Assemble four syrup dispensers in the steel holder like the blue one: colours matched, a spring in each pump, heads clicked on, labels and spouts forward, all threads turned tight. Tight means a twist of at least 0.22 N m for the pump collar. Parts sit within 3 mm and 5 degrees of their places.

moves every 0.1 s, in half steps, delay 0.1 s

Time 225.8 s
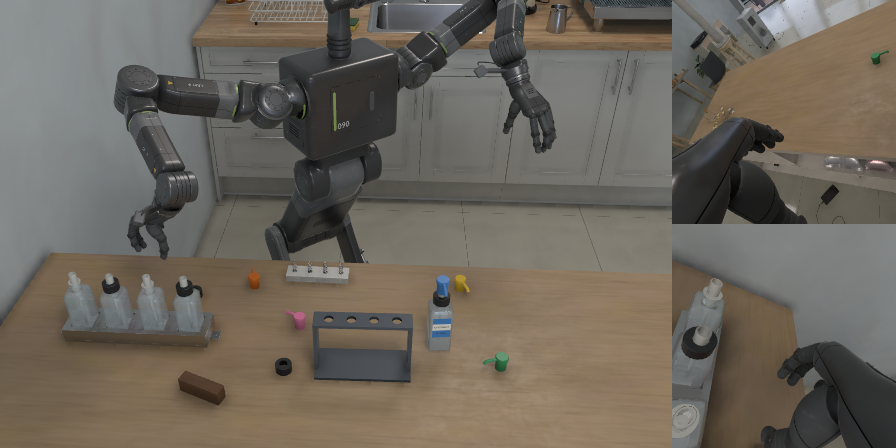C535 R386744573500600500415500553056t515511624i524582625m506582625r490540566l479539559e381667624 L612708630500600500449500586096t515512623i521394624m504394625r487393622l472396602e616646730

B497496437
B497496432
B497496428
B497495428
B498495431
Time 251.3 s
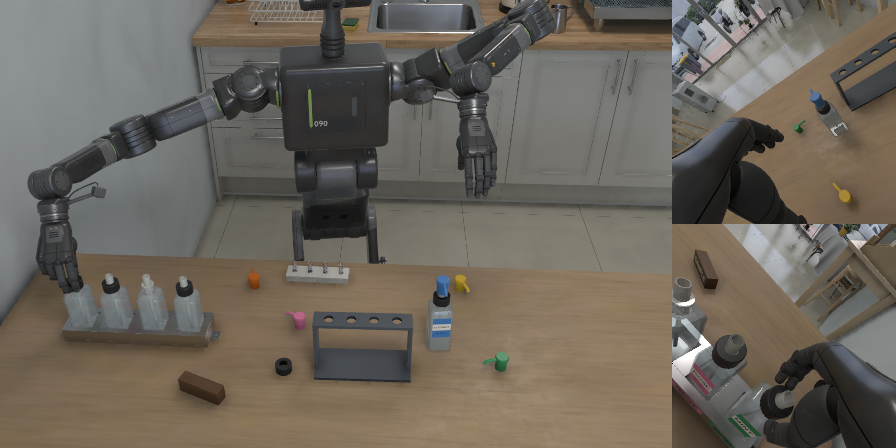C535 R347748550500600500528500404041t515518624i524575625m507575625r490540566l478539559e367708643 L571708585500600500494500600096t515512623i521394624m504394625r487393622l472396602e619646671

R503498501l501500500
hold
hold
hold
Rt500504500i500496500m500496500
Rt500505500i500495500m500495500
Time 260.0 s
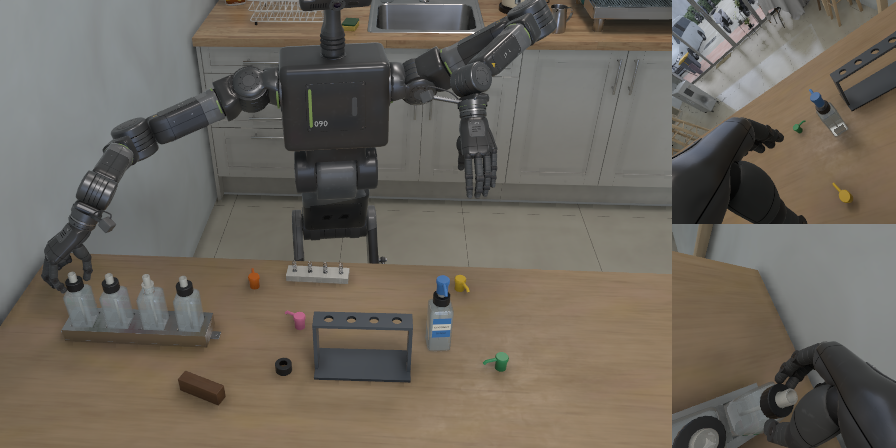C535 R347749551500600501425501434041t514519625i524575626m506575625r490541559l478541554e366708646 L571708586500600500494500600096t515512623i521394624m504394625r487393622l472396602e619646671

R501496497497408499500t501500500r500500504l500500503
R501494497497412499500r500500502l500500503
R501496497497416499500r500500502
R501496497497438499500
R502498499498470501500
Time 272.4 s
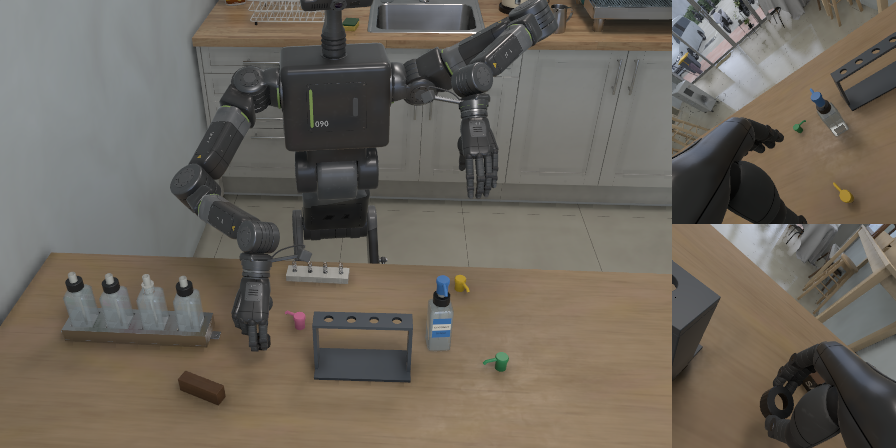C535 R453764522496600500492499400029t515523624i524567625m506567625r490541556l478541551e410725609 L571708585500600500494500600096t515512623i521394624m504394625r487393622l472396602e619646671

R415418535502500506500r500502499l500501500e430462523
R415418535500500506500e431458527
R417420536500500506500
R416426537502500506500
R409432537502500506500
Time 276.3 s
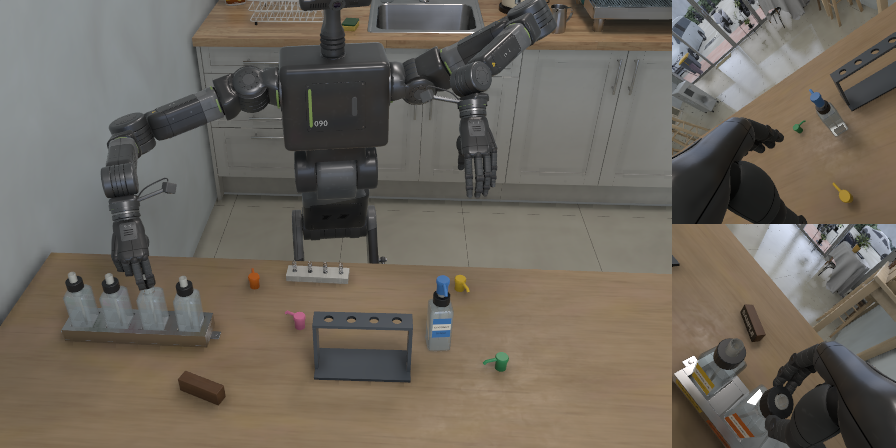C535 R390745547501600501532500405029t515523624i524567625m507567626r490543556l478542551e366707645 L571708586500600500494500600096t515512623i521394624m504394625r487393622l472396602e619646671

R503504501500414500500
R503504501500414500500
R503504501500420500500
R503504501500434500500
R503502501498454501500
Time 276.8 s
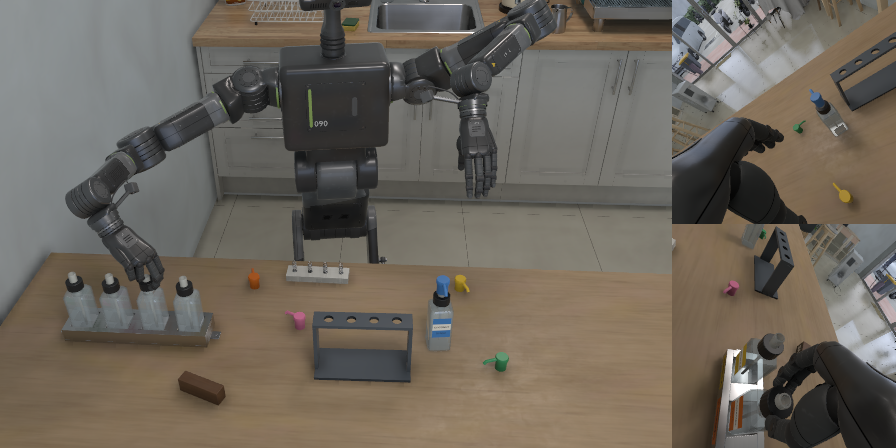C535 R390746547501600501589500454029t515523624i524567625m507567626r490543556l478542551e376710630 L571708585500600500494500600096t515512623i521394624m504394625r487393622l472396602e619646671

R501500502498474501500
hold
hold
hold
hold
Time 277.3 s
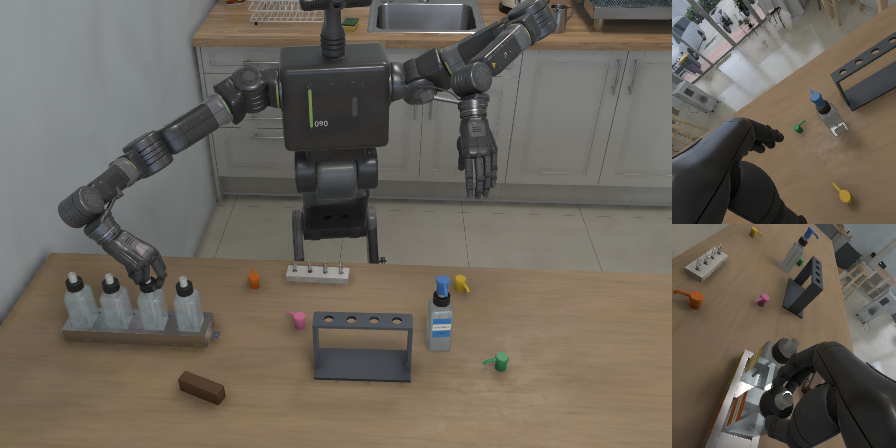C535 R390747547500600501597500474029t515523624i524567625m506567626r490543556l478542551e380708623 L571708585500600500494500600096t515512623i521394624m504394625r487393622l472396602e619646671

hold
R501500502501546502500
R499500503501592502500e435512590
R498498505500606500500
R501498504499600498500
R502500499499594498500
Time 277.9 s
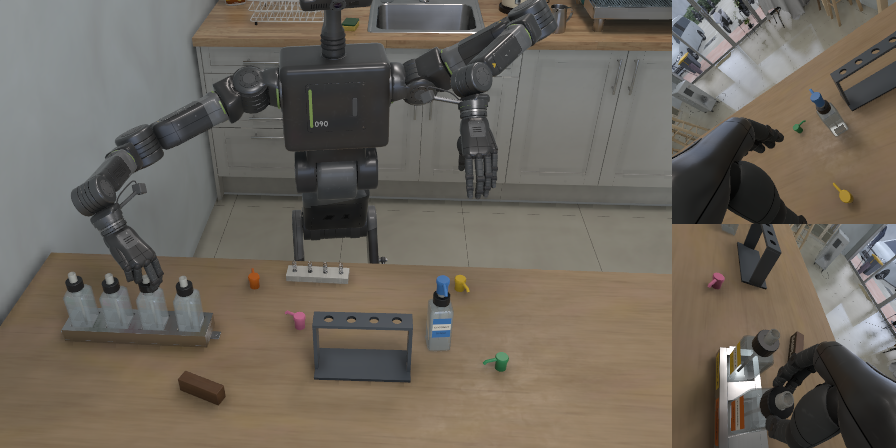C535 R390747547500600501565501424029t514523624i525567625m506568626r490543556l478542551e369709640 L571708586500600500494500600096t515512623i521394624m504394625r487393622l472396602e619646671

R502500499498592501500t503517496
R503500501498590501500
R503500501500592500500
R500500500500596500500
R500500500500602500500
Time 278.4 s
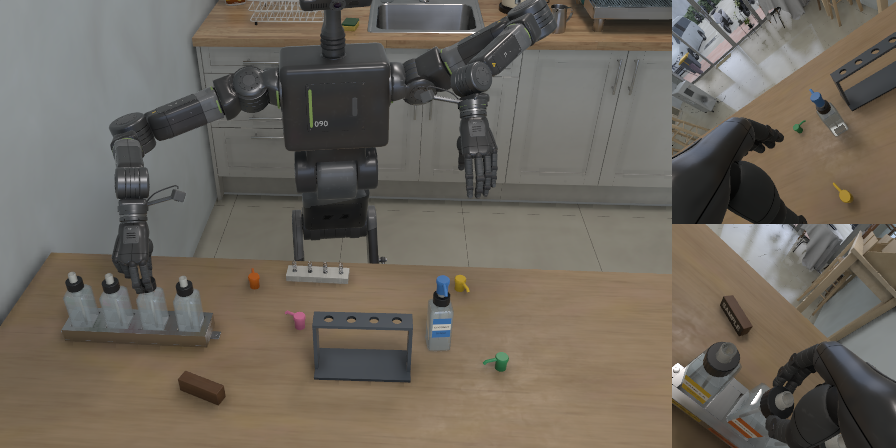C535 R390747547501600500495500400029t514523624i525567625m506568626r490543556l478542551e366707646 L571708586500600500494500600096t515512623i521394624m504394625r487393622l472396602e619646671

R502500499502610499500
R502500499503616501500
R503500501503620501500
R503500503501602502500
R503498503501558502500
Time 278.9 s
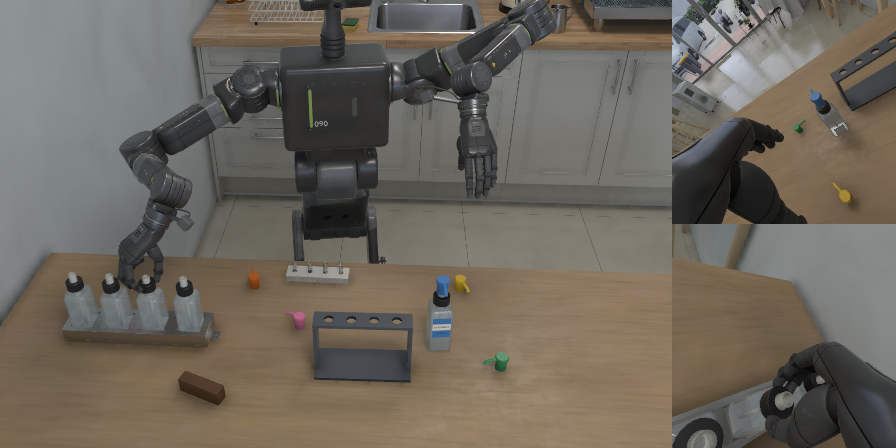C535 R389747547501600499413500450029t515523624i525567625m506567626r490543556l478542551e377714630 L571708586500600500494500600096t515512623i521394624m504394625r487393622l472396602e619646671

R501498504502520499500t504517496i498492498
hold
hold
hold
R501500502t502515496i499493498m499493497
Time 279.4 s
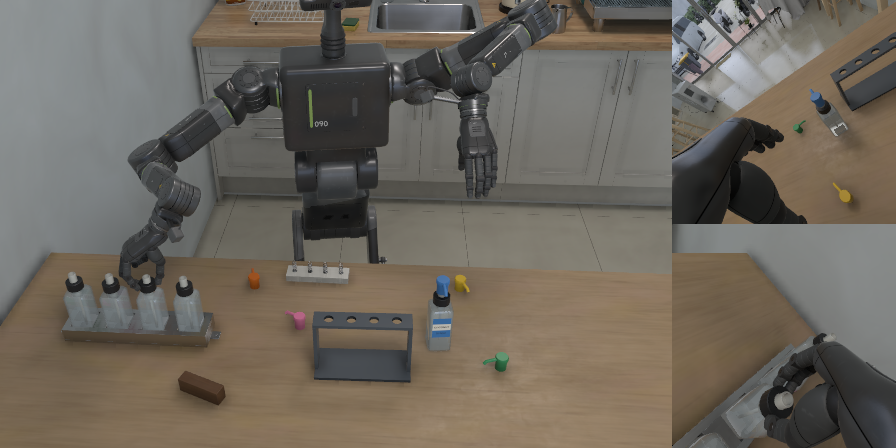C535 R390747547501600499403500474029t516523624i524567625m506567626r490543556l478542551e382716625 L571708585500600500494500600096t515512623i521394624m504394625r487393622l472396602e619646671

R501500502500490500500t501506499i499497499m500497499
R501500502500450500500t500499500i500501500m500501500
R501500502502410499500i500501500e443478565
R499500503502388499500t499498500i500502500m500502500
R499500503500384500500t499498500i500502500m500503500
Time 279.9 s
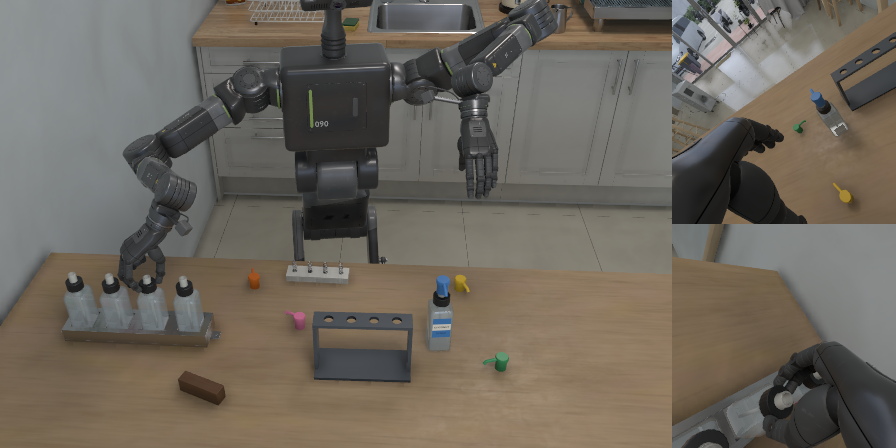C535 R390748547501600500424501435032t517521624i524569625m506569626r490543556l478542551e372712636 L571708585500600500494500600096t515512623i521394624m504394625r487393622l472396602e619646671

R501498502499392498500t499496500i500505500m500505500
R502496499499400498500i500506500m500506500r500499502l500500503e471470544
R503496497497404499500t499499500i500504500m500504500r500498506l500499504
R501496497497408499500t499501500r500498504l501498506
R502498499499410498500r500498506l501499503
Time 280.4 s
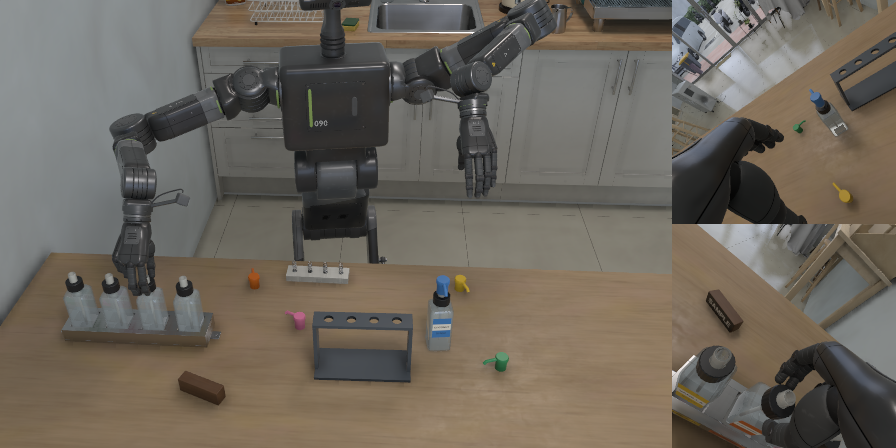C535 R390748547500600501500501400042t516518624i524575625m506575626r490542558l478542553e366707646 L571708586500600500494500600096t515512623i521394624m504394625r487393622l472396602e619646671

R502496499499410498500r500499505l500499502
R502498499499408498500r500499505l500500502
R502496499497402499500r500500502
R503498501498394501500r500500501
R504496501498412501500
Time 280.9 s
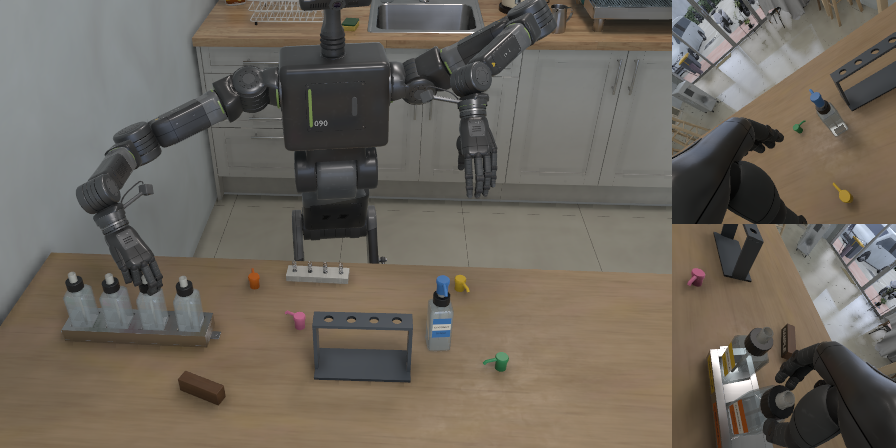C535 R390748547500600500581500442041t515519624i524575625m506575626r490540566l478540558e375710631 L571708586500600500494500600096t515512623i521394624m504394625r487393622l472396602e619646671

R507496502500456500500l501499501
hold
hold
R499498503
R498498501500500500500
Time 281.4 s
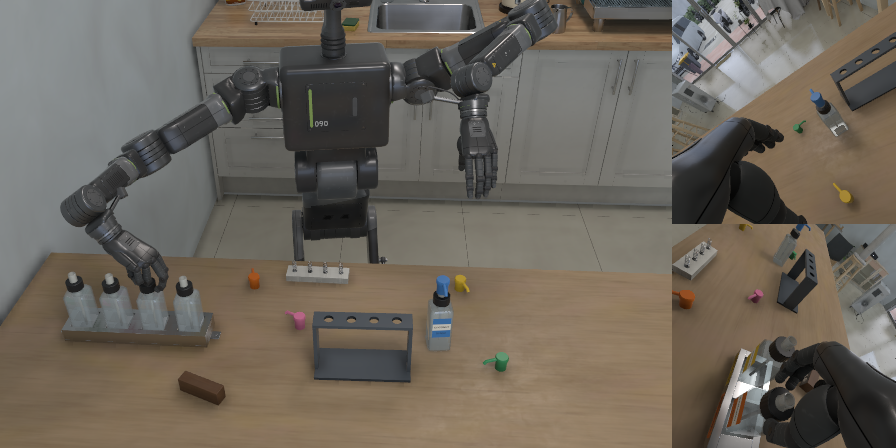C535 R390747547500600500595500468041t515519624i524575625m506575626r490540566l479539559e379709626 L571708585500600500494500600096t515512623i521394624m504394625r487393622l472396602e619646671

hold
R503498501
Rt500505500i499495500m500494500
R501498502
R501498502498502501500t500505500i500495500m500494500
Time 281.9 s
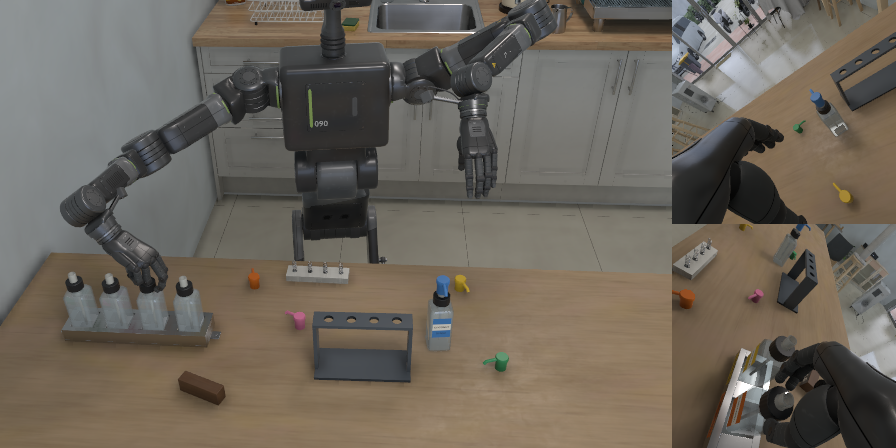C535 R390748547500600500595500468039t515520624i524574625m506574626r490540566l479539559e379709625 L571708585500600500494500600096t515512623i521394624m504394625r487393622l472396602e619646671

R501498502t500504500i500495500m500494500
R501498502500502500500t500499500i500495500m500499500
Rt500503499i500499500m500498499
R500498500501526502500t500511498i500497499m500496498r500500498l500500499e480500526
R498500501501572502500t501518496i499495498m500493497r500500497l500500497
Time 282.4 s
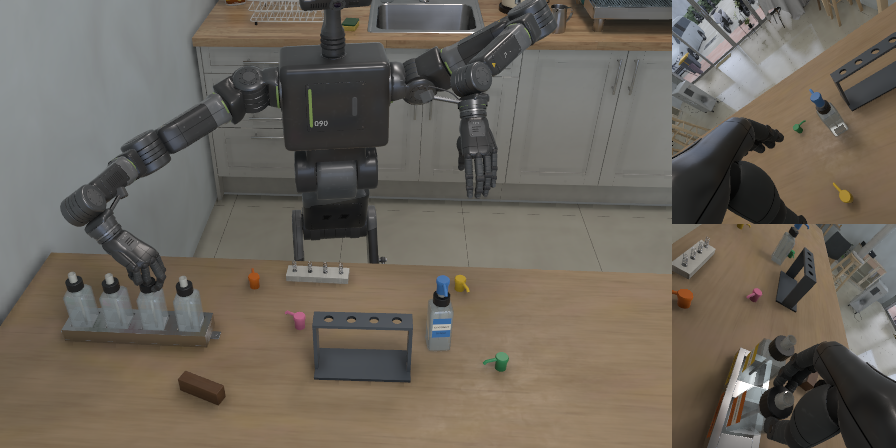C535 R390748546500600500594500465032t515521624i524569626m506569626r490540566l479539559e377709628 L571708585500600500494500600096t515512623i521394624m504394625r487393622l472396602e619646671

R498498505500598500500t502519495i499493498m500492497
R499498504497600499500i499493498m500491497r500500497l501501497
R501498502498594501500t503518496r500500497
R503498501500590500500i499492498l501501498
R503498501500590500500r500500497l500500498
